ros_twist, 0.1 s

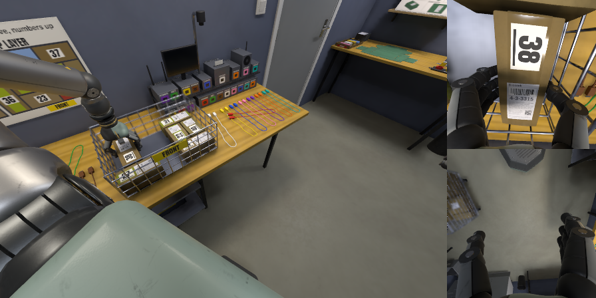R 438 -304 395, 0 0 -100, 48 88 0, 126, tips 0 -75 145, 23 74 147, 0 74 147, -23 74 147. L 325 642 78, -1 0 -100, -91 40 1, 72, tips 0 47 145, 23 -43 147, 0 -43 147, -23 -43 147. Base. Head 29 49. Camera 121 40 615, 58 32 -75, 48 -88 0

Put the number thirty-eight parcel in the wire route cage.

right_twist: {linear: {x: 0.000, y: 0.000, z: 0.000}, angular: {x: 0.00, y: 0.00, z: 0.00}}
right_gripper: {position: 0.126}
right_thumb: {thumb_x: 0.000, thumb_y: 0.000, thumb_z: 0.000}
right_index: {index_x: 0.000, index_y: 0.000, index_z: 0.000}
right_middle: {middle_x: 0.000, middle_y: 0.000, middle_z: 0.000}
right_ring: {ring_x: 0.000, ring_y: 0.000, ring_z: 0.000}
left_twist: {linear: {x: 0.000, y: 0.000, z: 0.000}, angular: {x: 0.00, y: 0.00, z: 0.00}}
left_gripper: {position: 0.058}
left_thumb: {thumb_x: 0.000, thumb_y: 0.000, thumb_z: 0.000}
left_index: {index_x: 0.000, index_y: 0.000, index_z: 0.000}
left_middle: {middle_x: 0.000, middle_y: 0.000, middle_z: 0.000}
left_ring: {ring_x: 0.000, ring_y: 0.000, ring_z: 0.000}
cmd_vel: {linear: {x: 0.000, y: 0.000}, angular: {z: 0.00}}
head: {pan: 0.00, tilt: 0.00}
